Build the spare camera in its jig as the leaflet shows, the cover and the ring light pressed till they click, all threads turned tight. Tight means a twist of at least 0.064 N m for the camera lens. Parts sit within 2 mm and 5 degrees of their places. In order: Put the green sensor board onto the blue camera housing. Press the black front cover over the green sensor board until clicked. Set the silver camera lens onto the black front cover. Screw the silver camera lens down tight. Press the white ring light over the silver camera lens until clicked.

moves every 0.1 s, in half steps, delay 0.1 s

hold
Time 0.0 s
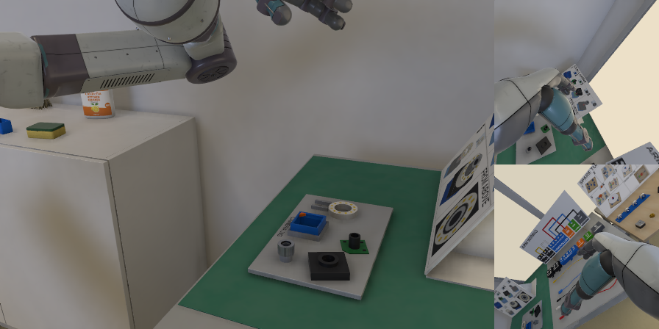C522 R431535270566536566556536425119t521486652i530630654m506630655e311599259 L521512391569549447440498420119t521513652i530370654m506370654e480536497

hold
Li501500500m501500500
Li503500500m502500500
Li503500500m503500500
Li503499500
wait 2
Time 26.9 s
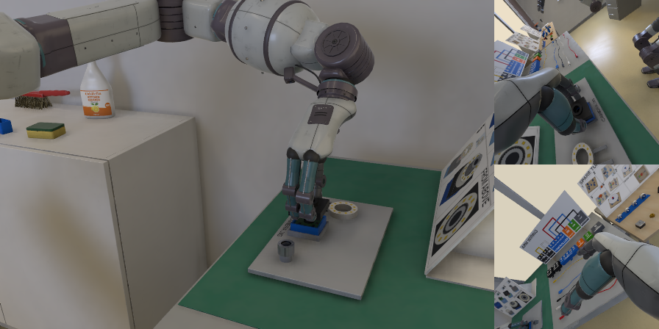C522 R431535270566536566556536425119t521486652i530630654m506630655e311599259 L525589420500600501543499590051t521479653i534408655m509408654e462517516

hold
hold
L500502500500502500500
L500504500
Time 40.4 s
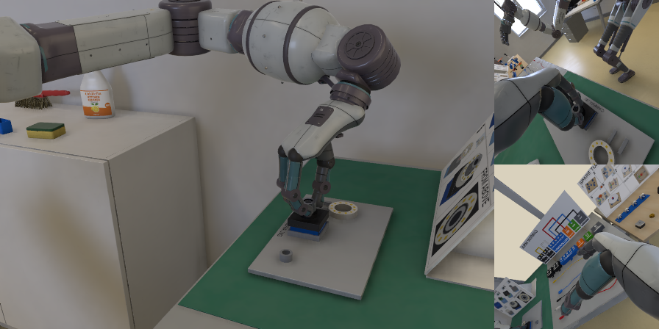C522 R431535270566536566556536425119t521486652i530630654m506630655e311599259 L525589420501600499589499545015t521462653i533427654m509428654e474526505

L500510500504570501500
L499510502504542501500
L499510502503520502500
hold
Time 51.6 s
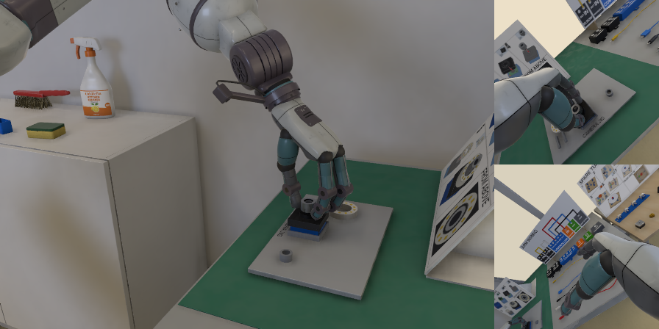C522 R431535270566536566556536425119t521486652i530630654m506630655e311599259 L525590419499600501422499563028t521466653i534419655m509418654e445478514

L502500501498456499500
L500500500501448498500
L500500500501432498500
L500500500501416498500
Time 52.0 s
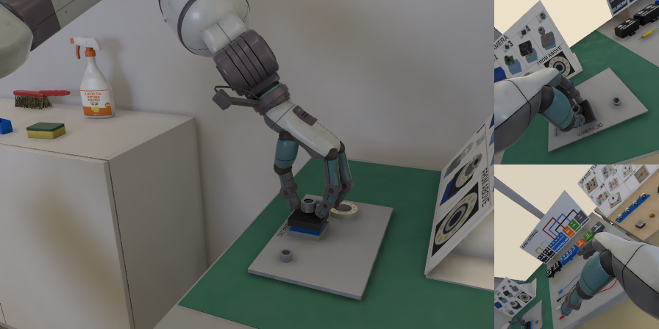C522 R431535270566536566556536425119t521486652i530630654m506630655e311599259 L525589420500600500406499533028t521466653i534419655m509418654e446482515

L500502500503404500500
L501502498503396500500e586578469
L498504499502390501500
L498502499503392502500
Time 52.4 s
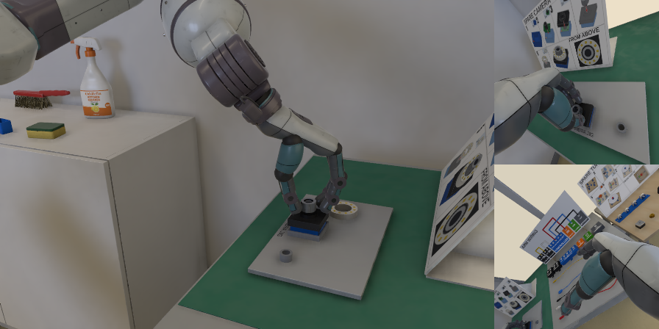C522 R431535270566536566556536425119t521486652i530630654m506630655e311599259 L526589420501600499405500468028t522466653i534419655m509418654e456493513

L497502500506406502500
L497502500506428502500
L497504500505458504500
L497502500503482502500
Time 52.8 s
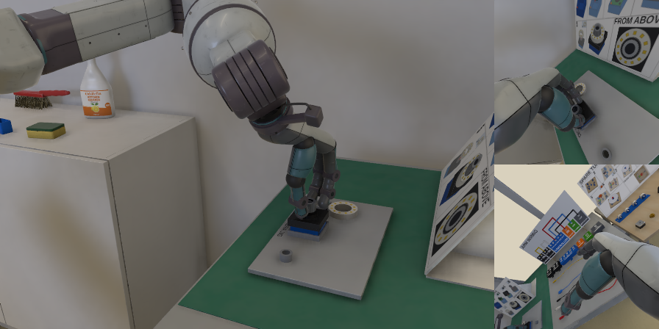C522 R431535270566536566556536425119t521486652i530630654m506630655e311599259 L526589420501600500439500420028t522466653i534419655m509418654e471511505

hold
hold
hold
Lt500497500i499503500m500502500
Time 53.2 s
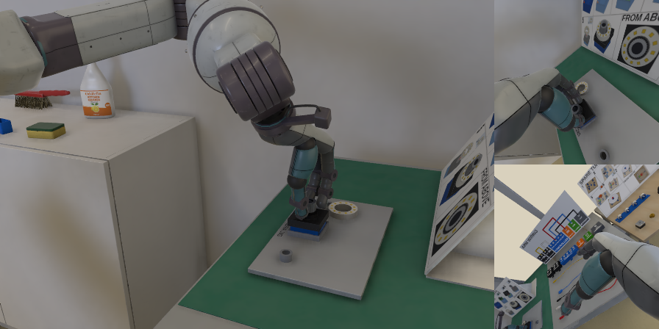C522 R431535270566536566556536425119t521486652i530630654m506630655e311599259 L525589420501600501443501418028t522466653i534419655m509418654e474515503

Lt500495500i499505500m500504500
Li500505500m500504500
Lt500496500i500505500m500504500
Lt500501500i500505500m500504500
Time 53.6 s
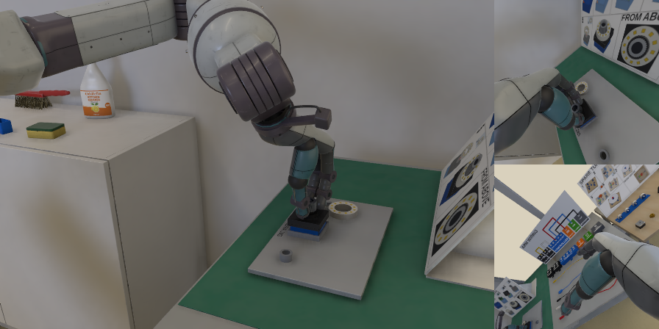C522 R431535270566536566556536425119t521486652i530630654m506630655e311599259 L525589420500600501442501418020t522463653i534423655m509422654e474515503

Li500505500m500504500
Li500500499m500505500
Lt500494499i500501499m500500499
Lt501488498i499502499m500501499
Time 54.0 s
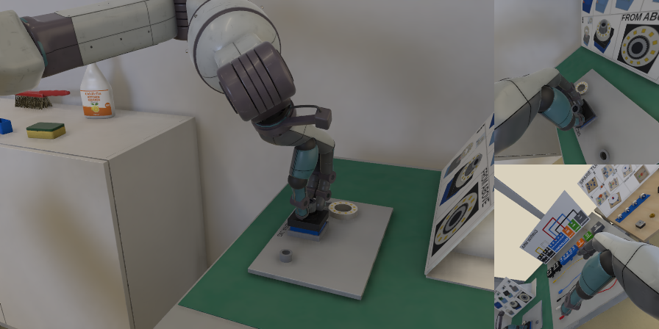C522 R431535270566536566556536425119t521486652i530630654m506630655e311599259 L525589420500600501442501418018t521465653i534426654m509426655e474515503

Li499504500
L500500500500508500500t501491498i499505499
L502504501500522500500m499504499
L502506501500548500500e465448523
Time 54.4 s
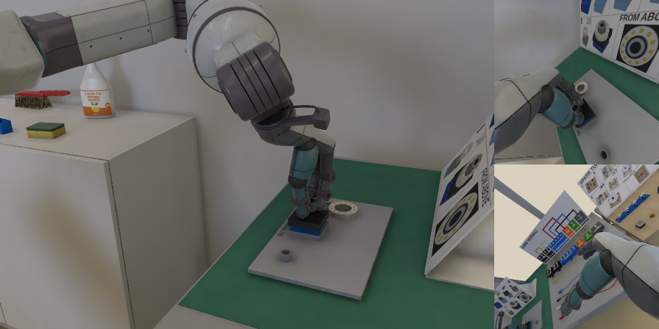C522 R431535270566536566556536425119t521486652i530630654m506630655e311599259 L525589420500600501440501420016t522461653i534426655m509424654e473514503

L500504500500580500500i499505498
L500502500499604502500t501489497i499505498
L500502500497614500500t500488497i499506498m500504498
L500502500497612500500
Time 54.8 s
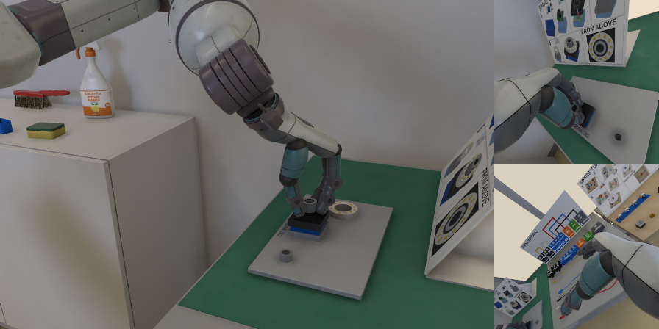C522 R431535270566536566556536425119t521486652i530630654m506630655e311599259 L526590420499600502406500465015t522461653i533427654m508425654e463500509

L499502502496604499500e417430530
L500502500497596500500
L502502501496578499500
L502502501496558499500
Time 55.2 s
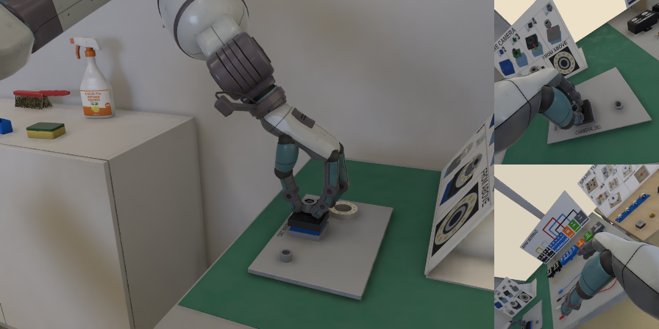C522 R431535270566536566556536425119t521486652i530630654m506630655e311599259 L525590419500600503406499533015t521461653i534427654m508425654e448484515

L502502501497544500500e488466489
L502502501499540502500
L502502501499540502500
L503502500497540500500e500502500
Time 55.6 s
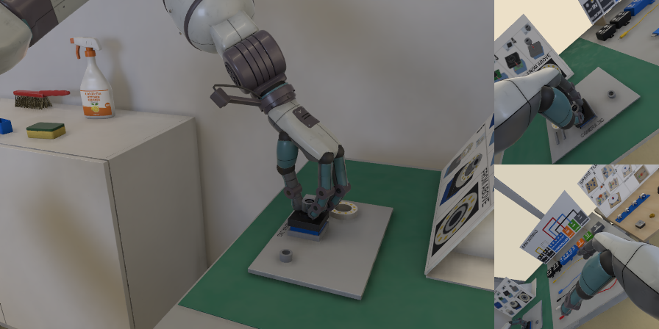C522 R431535270566536566556536425119t521486652i530630654m506630655e311599259 L525590420500600502421499561015t521461653i534427654m508425654e445476512

L503502500497540500500
L503502500497542500500
L502502501499544502500
L501502498499546502500
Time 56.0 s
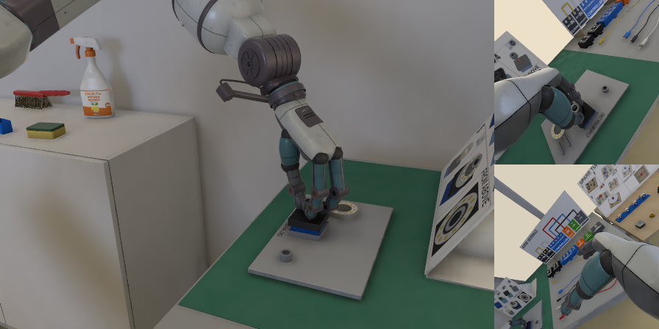C522 R431535270566536566556536425119t521486652i530630654m506630655e311599259 L525590420501600501441500580015t522461653i534427654m508425654e445482516

L501502498502546501500
L501502498502554501500
L500502497502568501500
L500502497499580502500
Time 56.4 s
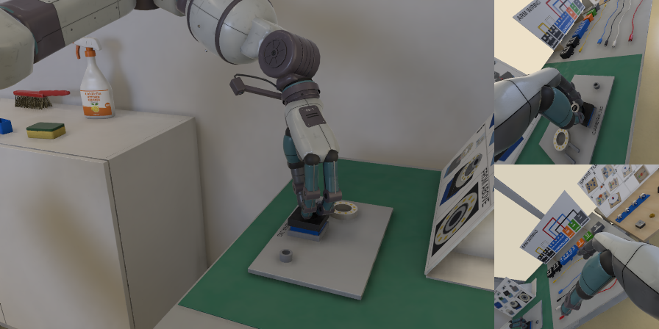C522 R431535270566536566556536425119t521486652i530630654m506630655e311599259 L525590420501600501471499596015t522461653i534426655m508425654e447498522

L500502497500594503500
L500502497502608504500
L498502496502616504500
L495504496502620504500
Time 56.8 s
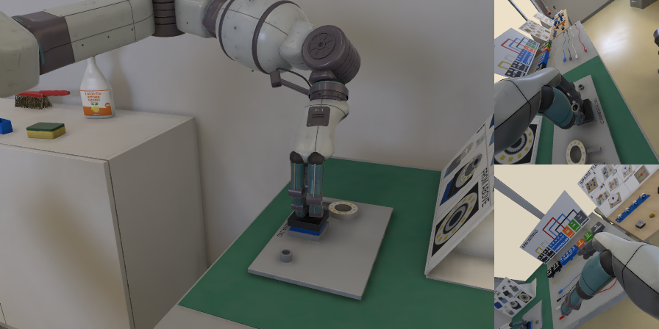C522 R431535270566536566556536425119t521486652i530630654m506630655e311599259 L526590420502600500537499593014t523460653i534425655m507427653e457514519

L492504497503620502500t497490497m502499501
L493504500505620504500i498511497
L494502501505602504500
L496504502505576504500t497490497i498510497m501496502
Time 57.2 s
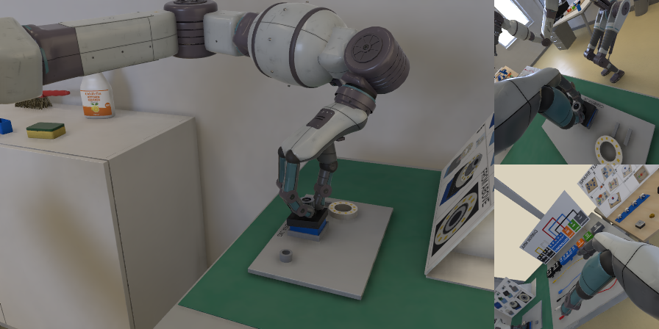C522 R431535270566536566556536425119t521486652i530630654m506630655e311599259 L525590419501600499592499538012t524460653i535424655m508431652e473525505

L498504503506544502500
L496504505506520502500t494491497m501492502
hold
L499504504502502501500m501497501
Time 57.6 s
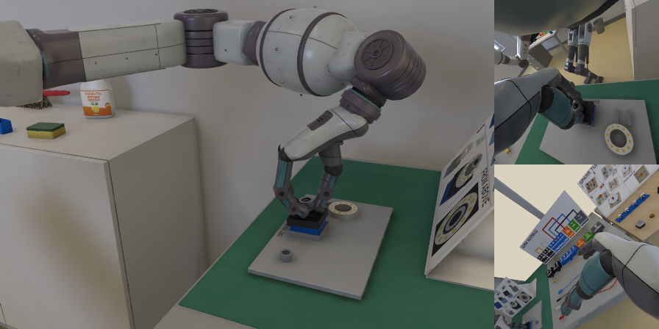C522 R431535270566536566556536425119t521486652i530630654m506630655e311599259 L525590419501600500599499513013t522459653i535423655m508428653e479530498

hold
hold
hold
L498502503t500495499i498507498m501499501
L498500503503498500500t500499500i500502500m500499500
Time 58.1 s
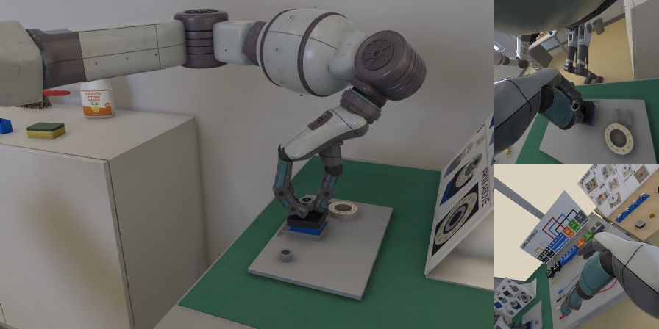C522 R431535270566536566556536425119t521486652i530630654m506630655e311599259 L525590419500600500599500512013t521459652i535424655m508428653e479530498

L498500503503490500500t500501500i500499500
L499500504502478501500
L500500503502456501500i500499500m500499500
L500500500500432500500t501500500i500498500m500498500
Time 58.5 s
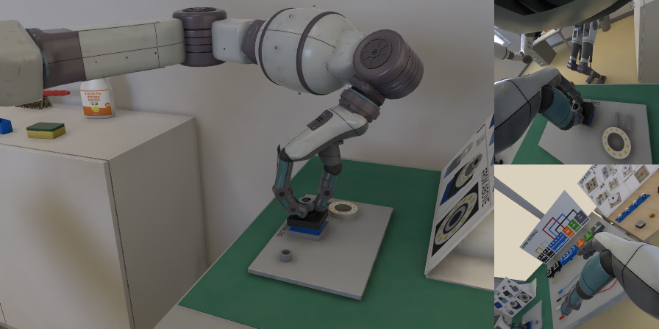C522 R431535270566536566556536425119t521486652i530630654m506630655e311599259 L525590420500600501597500522017t520461653i535423655m508426653e478529500

L500500500500410500500t501503500i500496500m500496500e449462554
L499498502498398499500t501505500i499494499m500494501
L500498503497392498500t502506500i499496499m501495501
L500498503497390498500t501504500i499499499m501496501
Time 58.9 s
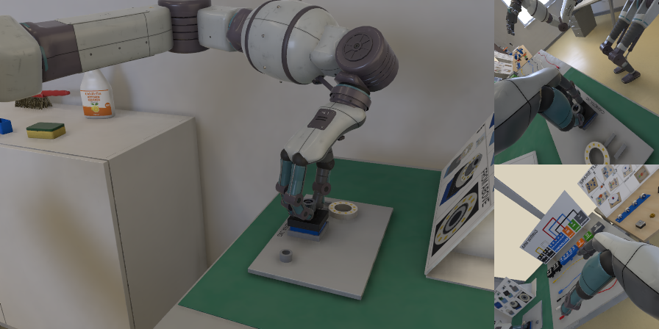C522 R431535270566536566556536425119t521486652i530630654m506630655e311599259 L525590419500600503559498581027t521466653i535417655m508421654e466520512

L502498501496388499500t500501500e411436561
L500496500496390499500t500498500
L500498500497402498500
L499498502497414498500
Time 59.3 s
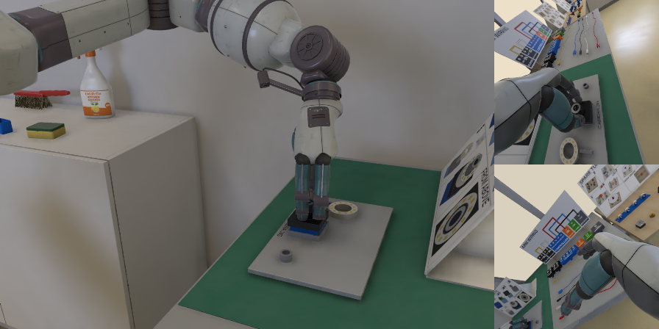C522 R431535270566536566556536425119t521486652i530630654m506630655e311599259 L525590420499600502498498600028t521467653i534418654m509419654e454510520

L500500500497424498500
L500498500497438498500
L498498499498452496500
L498498499498458496500e489418469
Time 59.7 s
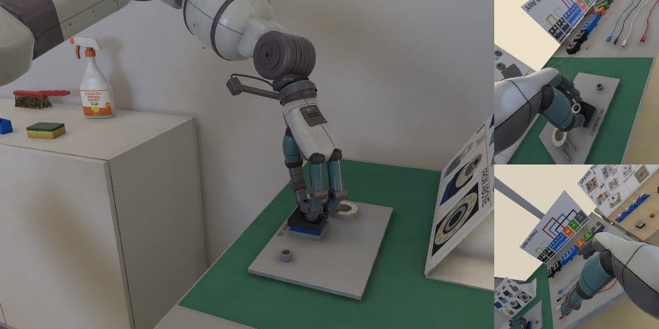C522 R431535270566536566556536425119t521486652i530630654m506630655e311599259 L525590420499600502451498587027t522466653i534418654m509419654e446493520

L498498499500460497500
L500500500498460499500
L498500499498462499500e502430454
L497500498500462500500
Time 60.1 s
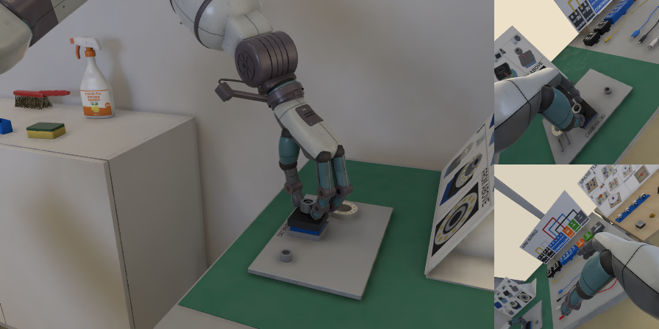C522 R431535270566536566556536425119t521486652i530630654m506630655e311599259 L526590420500600501429499570027t522466653i534418654m509419654e445476512

L498500499500462500500
L502500501498462499500
L502500501498462499500
L500500500500456500500
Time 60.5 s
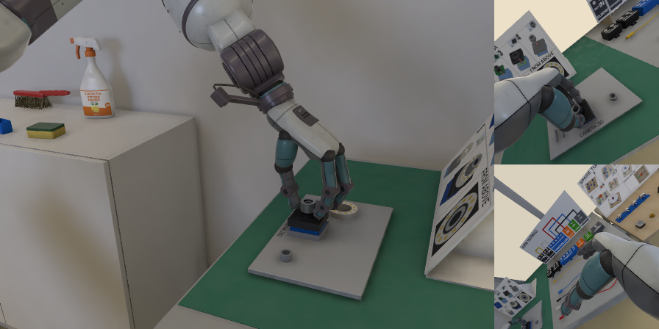C522 R431535270566536566556536425119t521486652i530630654m506630655e311599259 L525590420500600500413500550027t522466653i534418654m509419654e445473510

L500500500502438501500
L500500497501418498500
L501502498501402498500
L501502498503394500500
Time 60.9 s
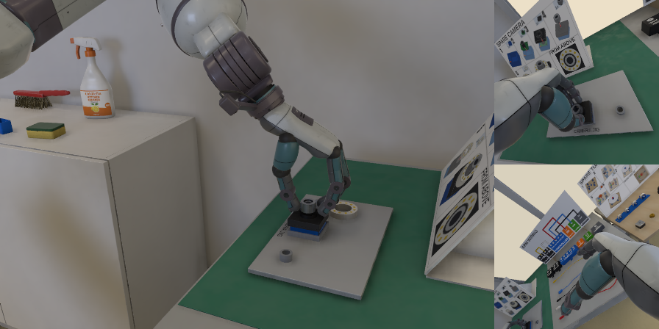C522 R431535270566536566556536425119t521486652i530630654m506630655e311599259 L525589420500600500400500506027t522466653i534418654m509419654e449482513

L500504500503392502500
L497504500503392502500e597614461
L497504500504406501500
L497502500504424501500
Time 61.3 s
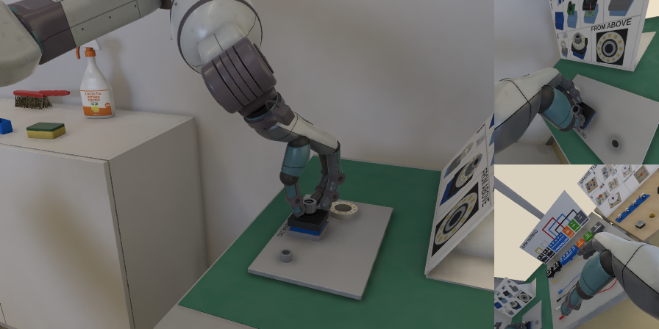C522 R431535270566536566556536425119t521486652i530630654m506630655e311599259 L526589420501600499422500437027t522466653i534418654m509419654e465498508

L497502500505454504500
L496502499503480502500
L496502499503496502500
hold
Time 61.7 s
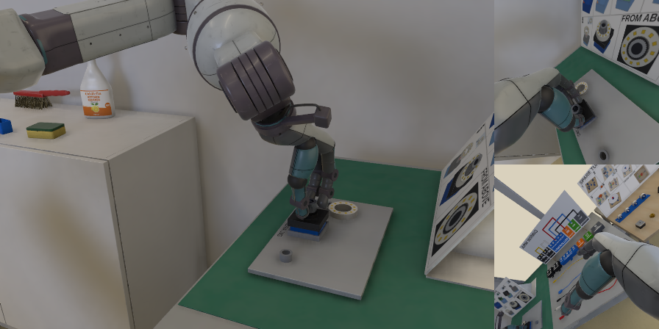C522 R431535270566536566556536425119t521486652i530630654m506630655e311599259 L526589420501600500443501418027t522466653i534418654m509419654e473512503

hold
hold
hold
Lt500497500i500504500m500504500
Lt500496500
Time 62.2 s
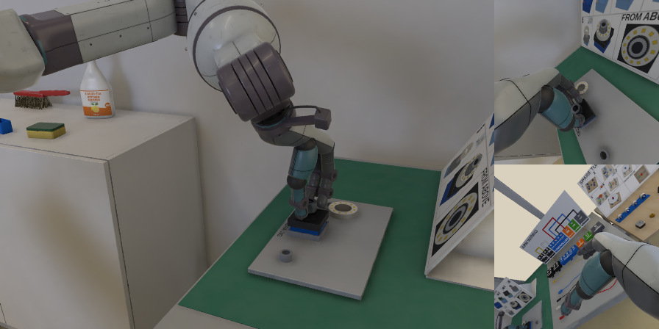C522 R431535270566536566556536425119t521486652i530630654m506630655e311599259 L525590420500600501442501418027t522466653i534418654m509419654e474512503

Li500504500m500504500
Lt500497500i500504500m500504500
Lt500501500i500504500m500504500
Li500504500m500504500
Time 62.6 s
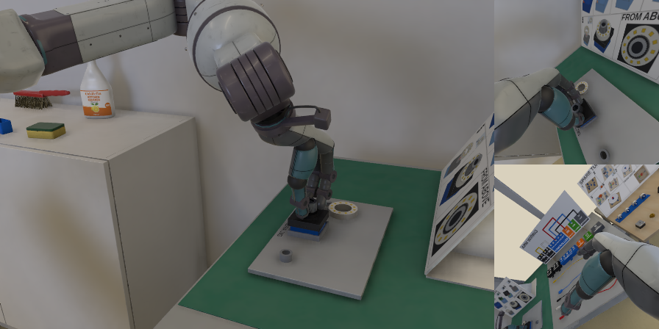C522 R431535270566536566556536425119t521486652i530630654m506630655e311599259 L525589420500600501442501418019t522462653i534423654m509423654e474512503

Lt499500500i499500500m500499500
Lt500494499i499500499m500500499
Lt501489498i499502499m500503499
Lt501491498
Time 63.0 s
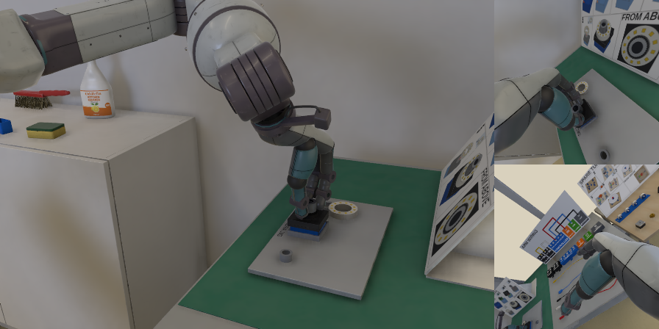C522 R431535270566536566556536425119t521486652i530630654m506630655e311599259 L525589420500600501442501418018t521462653i533424654m509425654e474512503

L502502501500512500500t501493498i500504499
L502506501500530500500m500504498
L502506501500562500500t501493498i499504499m500505498
L501504498499594502500t501491498i499504499
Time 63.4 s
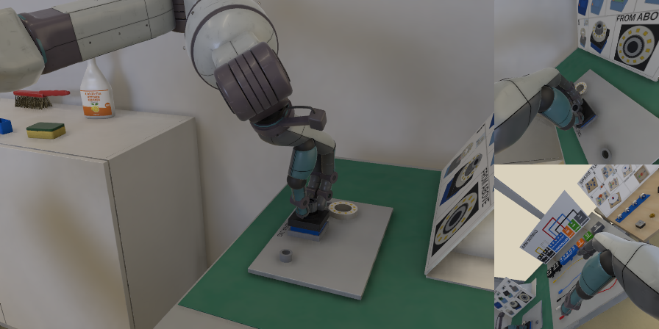C522 R431535270566536566556536425119t521486652i530630654m506630655e311599259 L525590420500600501432501427016t522461653i534425654m509425654e470505505

L501502498497612500500t501489498m500505498
L501502498497614500500
L500502500496608499500e409424534
L500502500496602499500t501490497
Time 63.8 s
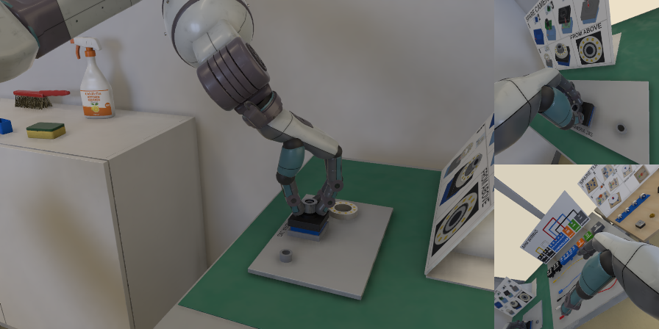C522 R431535270566536566556536425119t521486652i530630654m506630655e311599259 L525590420499600503400500491016t521461653i534425654m509425654e453485512

L501502498496592499500
L501500496496568499500
L499500494497548500500i499507498
L499502494497536500500
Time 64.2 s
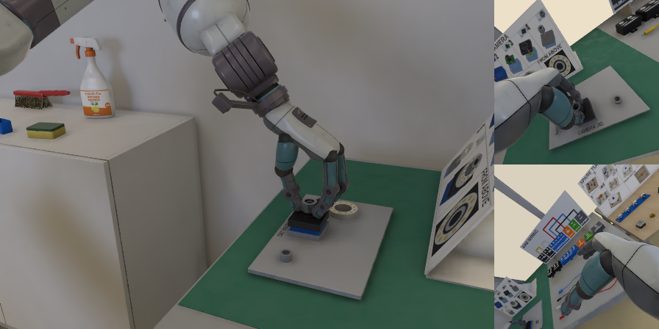C522 R431535271566536566556536425119t521486652i530630654m506630655e311599259 L525590420500600502410499544014t524460653i534423655m508428653e446475511

L499502494497534500500
L499504494497534500500t497491498m501499500e507462468
L500504497499534502500e507480480
L500504497499534502500
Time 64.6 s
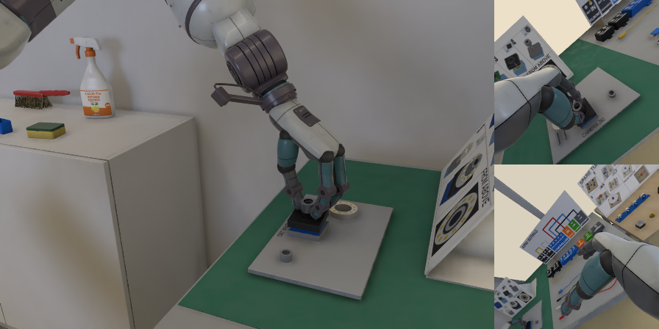C522 R431535270566536566556536425119t521486652i530630654m506630655e311599259 L526590420501600502424499565014t522460653i535423655m508429653e446468505

L500504497499536502500e499570552
L500504497499540502500e497592563
L498504496499542502500e503590552
L496502495499542502500e507578538
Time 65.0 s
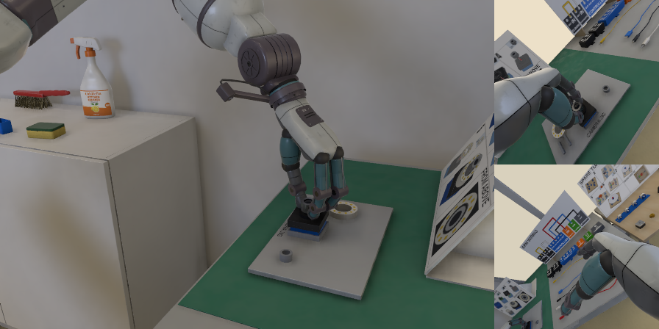C522 R431535271566536566556536425119t521486652i530630654m506630655e311599259 L526590420501600502442499582013t522459653i535422655m509429652e446482515

L496502495499542502500e511562526
L495504496500552503500i498509497m500498501e521572518
L496504495500566503500
L496504495500578503500
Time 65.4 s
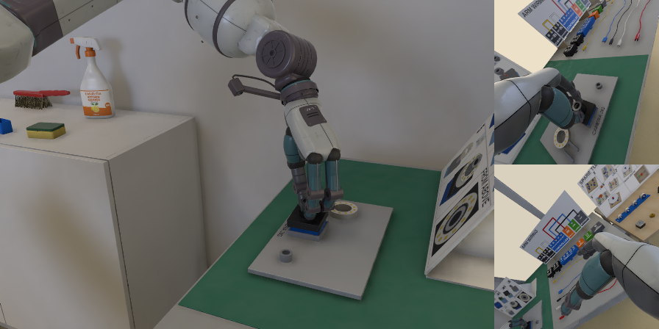C522 R431535270566536566556536425119t521486652i530630654m506630655e311599259 L526590420501600501465499594012t523459653i535421655m508431652e447491519

L495506494500592503500
L494506495500606503500t497493498i498509498m501493503
L494506495502616504500
L492506497502620504500
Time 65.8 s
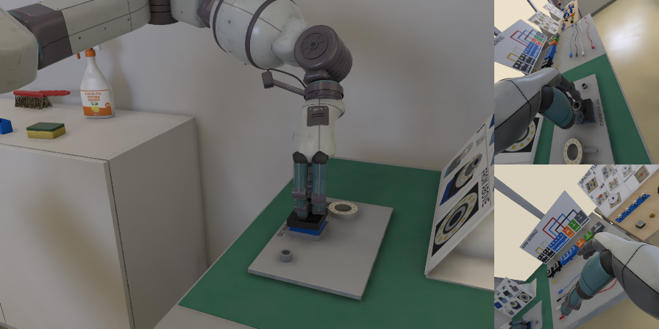C522 R431535270566536566556536425119t521486652i530630654m506630655e311599259 L526590420502600500525499597011t522458652i535421655m508433651e457509518

L491508498504622505500t498492498i498512497m501494504
L493506500505620504500
L494506501505604504500
L494508501505580504500
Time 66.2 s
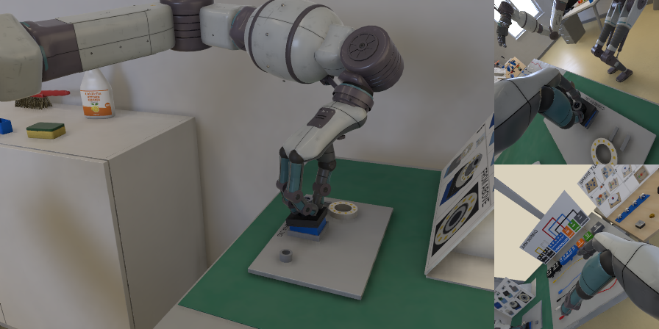C522 R431535270566536566556536425119t521486652i530630654m506630655e311599259 L526589419502600499587499549010t522458653i535421655m508434651e473523505

L495506504505548504500
L495506506506522502500
Lt500490497i498512496
hold
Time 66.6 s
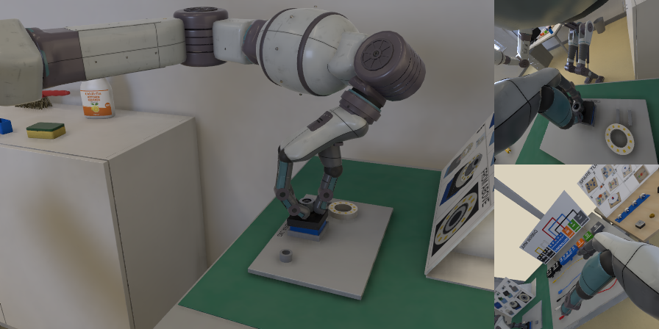C522 R431535270566536566556536425119t521486652i530630654m506630655e311599259 L525590419501600499599499513012t519459653i534423655m508430653e479529499

hold
hold
L498500506t502493498i498507498m501499500
L498498506502498501500t501498499i499502499m500499500
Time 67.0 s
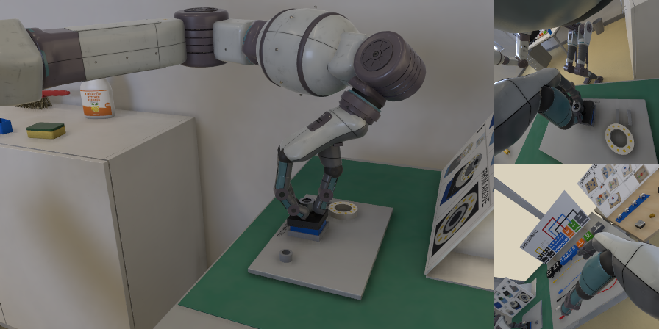C522 R431535270566536566556536425119t521486652i530630654m506630655e311599259 L525590419501600500599499512012t519460653i535424655m508430653e479529498

L499498504502490501500t500501500i500499500
L501500506502478501500
L499500504502454501500t500501500i500499500m500499500
L499500504502432501500i500499500m500498500
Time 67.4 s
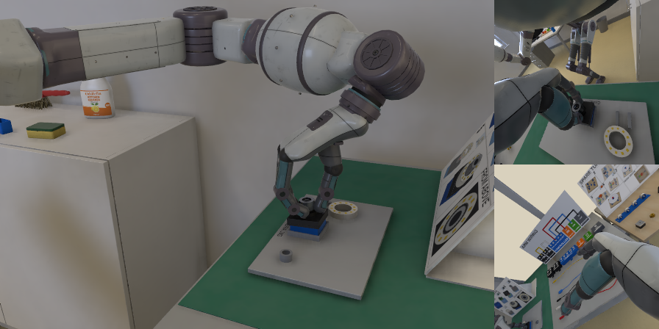C522 R431535270566536566556536425119t521486652i530630654m506630655e311599259 L525590419500600500598500522015t518461653i535423655m508429653e477527501

L500498503500410500500t501503500i500497500m500496500
L500498503500398500500t503505500i500495500m500491500
L500498503498390499500t504506501i499497500m501491501
L500498503498390499500t503503500
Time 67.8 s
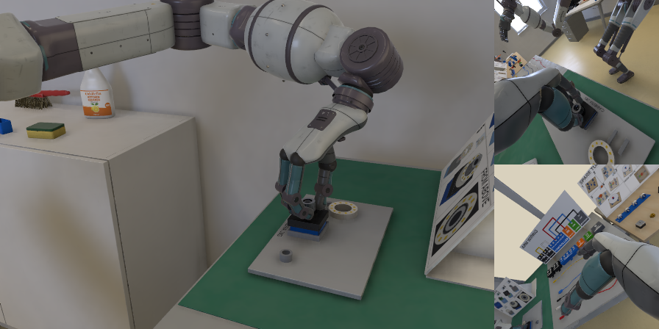C522 R431535270566536566556536425119t521486652i530630654m506630655e311599259 L525590419500600502573499568022t519465653i535420655m508424653e470519508

L500498503497388498500t501500500
L500496503497392498500t500498500
L499496502497406498500
L499498502497420498500
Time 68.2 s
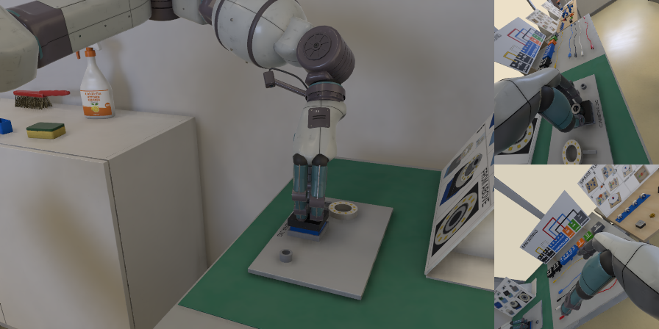C522 R431535270566536566556536425119t521486652i530630654m506630655e311599259 L526590419500600503507497600028t521467653i534418655m509418654e455502518

L499500502497428498500
L500498500497442498500e472420481
L498498499498456499500e483438480
L498498499498464499500e490452480
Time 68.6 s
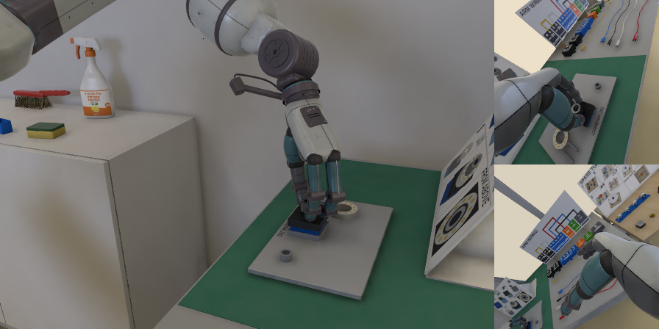C522 R431535270566536566556536425119t521486652i530630654m506630655e311599259 L526590420500600502458498591027t521466653i534418655m509418654e447484516

L499500502498466499500e493442470
L499500502498466499500e498430456
L500500500498468499500e504416435
L500498500501468498500e507406418
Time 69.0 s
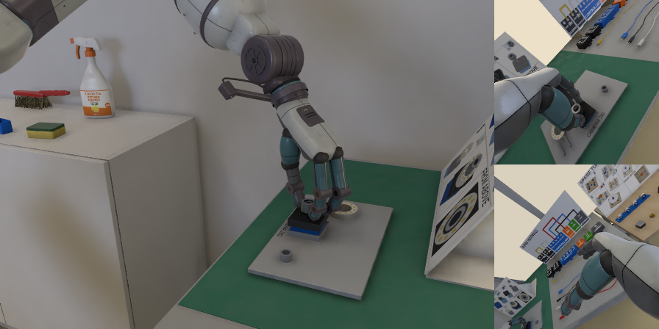C522 R431535271566536566556536425119t521486652i530630654m506630655e311599259 L525590420500600501437499578027t521466653i534418655m509418654e446473510

L500500500501472498500e511412413
L497500498500478500500e507448445
L497502498499480502500e499500502
L500500500499478502500e491536541
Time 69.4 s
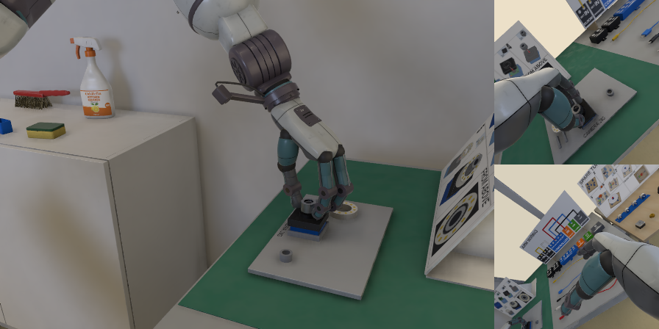C522 R431535270566536566556536425119t521486652i530630654m506630655e311599259 L525590419500600501424499565027t521466653i534418655m509418654e447458495

L503498502498478499500e491544548
L502500501500478500500
L501500498501478498500
L501500498501478498500
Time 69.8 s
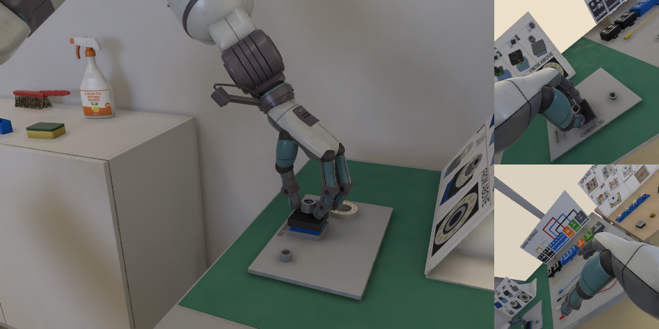C522 R431535271566536566556536425119t521486652i530630654m506630655e311599259 L525590420499600500414499551027t521466653i534418655m509418654e446466504

L500500500500480500500
L499500502500472500500
L499500502500446500500
L500500500501418498500
